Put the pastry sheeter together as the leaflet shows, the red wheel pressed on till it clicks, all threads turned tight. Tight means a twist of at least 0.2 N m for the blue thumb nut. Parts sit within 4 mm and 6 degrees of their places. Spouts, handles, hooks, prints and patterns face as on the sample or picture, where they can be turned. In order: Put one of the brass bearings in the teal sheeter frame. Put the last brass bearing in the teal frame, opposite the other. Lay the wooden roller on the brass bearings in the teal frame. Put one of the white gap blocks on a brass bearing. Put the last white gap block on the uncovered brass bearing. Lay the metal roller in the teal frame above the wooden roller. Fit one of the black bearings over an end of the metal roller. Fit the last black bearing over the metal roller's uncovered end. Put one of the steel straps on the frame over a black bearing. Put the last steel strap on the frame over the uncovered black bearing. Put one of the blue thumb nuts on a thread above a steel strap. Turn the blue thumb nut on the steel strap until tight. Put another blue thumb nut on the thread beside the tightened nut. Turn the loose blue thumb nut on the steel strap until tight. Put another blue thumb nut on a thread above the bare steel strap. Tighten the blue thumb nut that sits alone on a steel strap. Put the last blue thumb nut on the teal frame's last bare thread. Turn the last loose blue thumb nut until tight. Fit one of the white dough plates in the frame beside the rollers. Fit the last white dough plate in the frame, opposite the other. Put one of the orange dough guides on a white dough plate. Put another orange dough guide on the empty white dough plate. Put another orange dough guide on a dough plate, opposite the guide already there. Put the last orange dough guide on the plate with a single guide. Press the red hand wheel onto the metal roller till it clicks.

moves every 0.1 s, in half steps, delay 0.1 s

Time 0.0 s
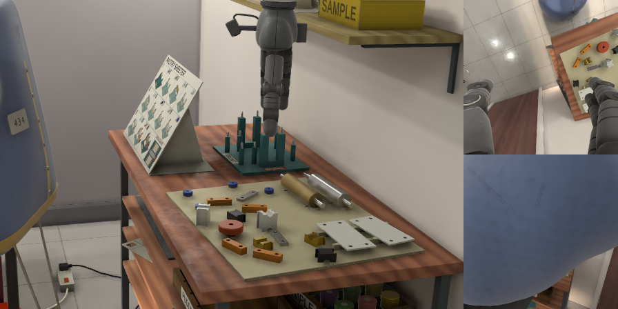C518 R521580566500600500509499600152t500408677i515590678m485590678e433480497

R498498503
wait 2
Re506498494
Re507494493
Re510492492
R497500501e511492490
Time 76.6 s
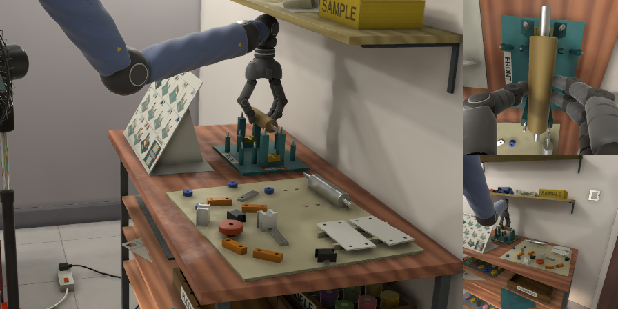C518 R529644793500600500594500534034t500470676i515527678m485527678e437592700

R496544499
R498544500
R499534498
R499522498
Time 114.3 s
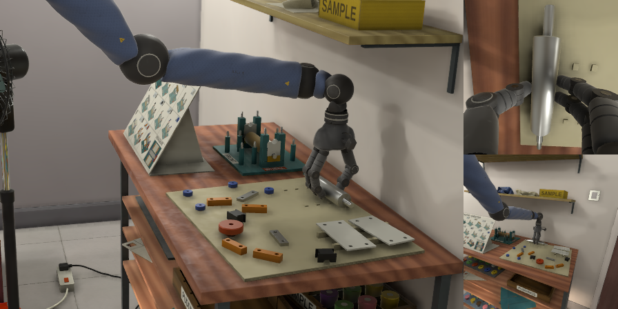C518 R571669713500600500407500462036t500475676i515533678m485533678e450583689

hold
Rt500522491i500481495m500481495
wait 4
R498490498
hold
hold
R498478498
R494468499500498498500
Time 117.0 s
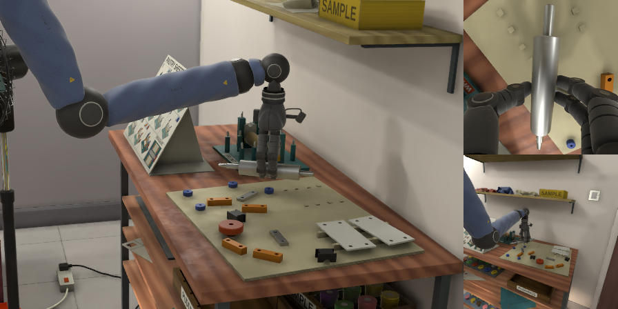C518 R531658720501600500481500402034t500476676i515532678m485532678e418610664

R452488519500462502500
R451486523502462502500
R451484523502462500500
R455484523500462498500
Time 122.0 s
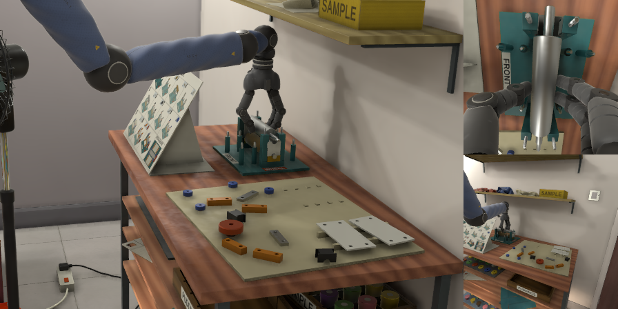C518 R527651792499600502594500534034t500476676i515532678m485532678e425593709

R498504500
hold
hold
hold
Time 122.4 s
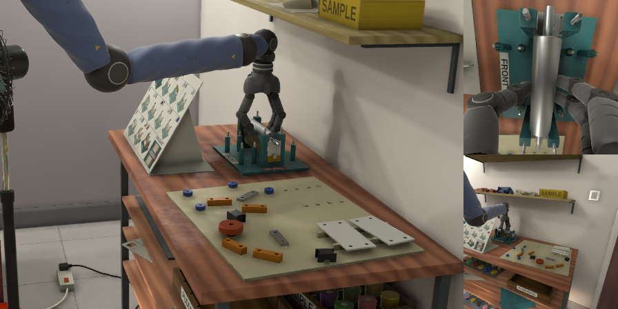C518 R527653792499600502594500534034t500476676i515532678m485532678e425593709

R496494500
hold
hold
R496494500
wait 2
R496498500t500511497i500490498m500491498
Rt500499500i500499500m500499500
Rt500498500i500501500m500501500
Rt500498500i500503500m500503500
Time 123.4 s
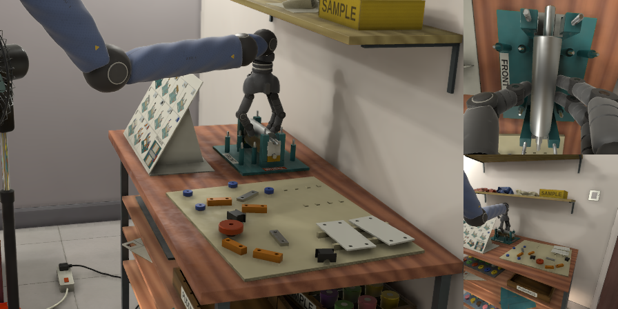C518 R527653793499600503594500534036t500474676i515533678m485533679e425593709

Rt500497500i500503500m500504500
Rt500490500i500506500m500506500
Ri500504499m500503499
Ri500500499m500499499
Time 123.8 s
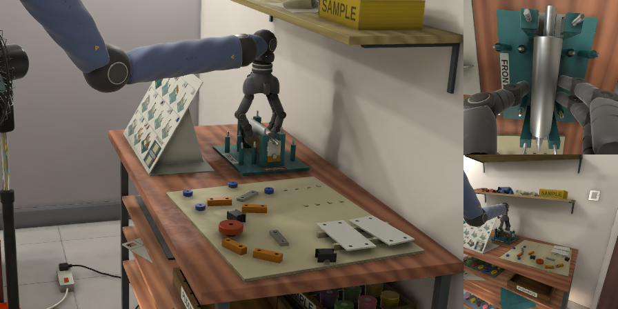C518 R527654793499600502594500534048t500468676i515538679m485538679e425593709

Ri500497500
Rm500498500
hold
hold
hold
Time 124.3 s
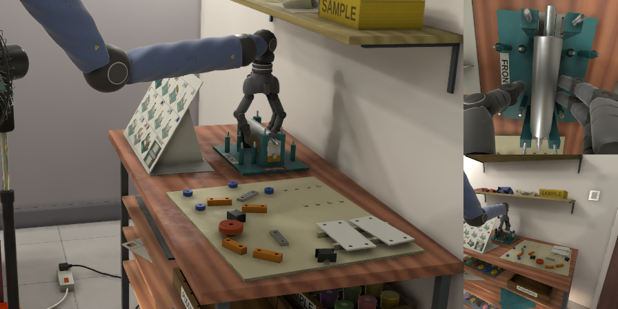C518 R527654793499600502594500534050t500463676i515536678m485536678e425593709

hold
R498494498
hold
R498494498
hold
R498496500
hold
R498486500
R498470500
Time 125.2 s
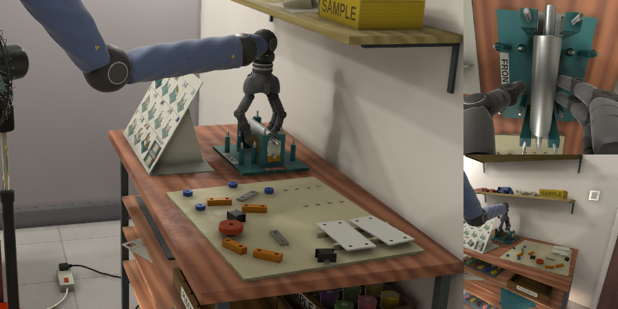C518 R527653792499600502594500534050t500463676i515536678m485536678e425593709

R496454498t500504500i500495500m500495500
R493444493
R483446476500498498500t500504500i500495500m500495500
R467458456t500501500i500498500m500499500
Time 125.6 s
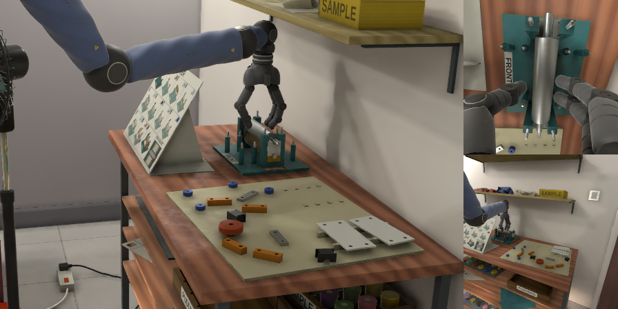C518 R527645792499600503594500534044t500466676i515532678m485533678e425593709

R453476436500496498500t500508498i500493498m500494499
R442496425500494498500t500502500i500497500m500498500
R443514413498494498500t500508498i500493498m500493498
R450524404498496500500t500498502i500502501m500501501
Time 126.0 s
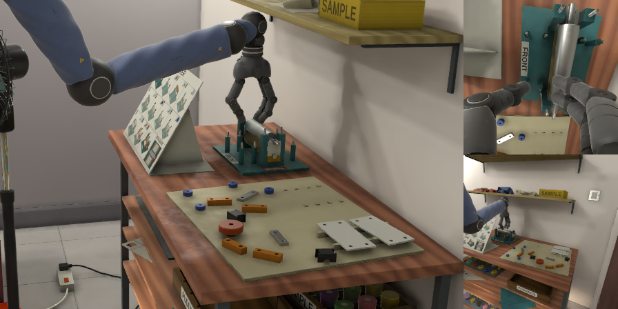C518 R518640780502600504593497537034t500472675i515527677m485528677e414603701

R461528397498494502500t500498501e445538454
R476528393498494502500m500503501e452530459
R488526390498494502500
R496524389498494502500
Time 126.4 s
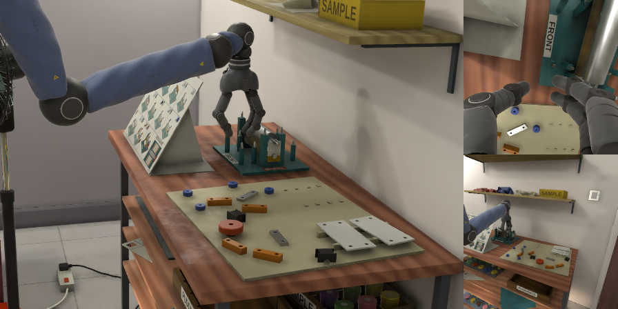C518 R511646758502600504591497541036t500470676i515528678m485528678e401612690

R500522389498494502500
R502520390496494502500
R500518389496494500500
R498518387498494500500
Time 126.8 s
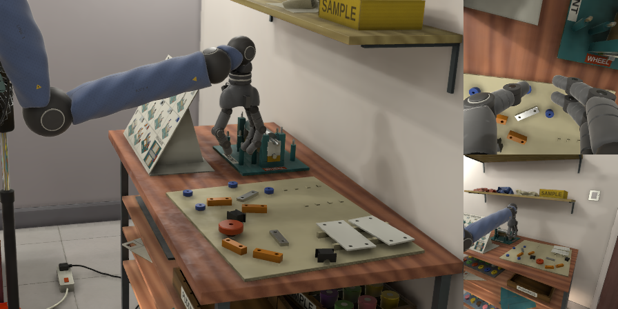C518 R511651734501600503589498545037t500470676i515528678m485529678e394616682

R496518387498494500500
R494516389498494500500
R494512389496494500500
R494510389496494500500e487506476
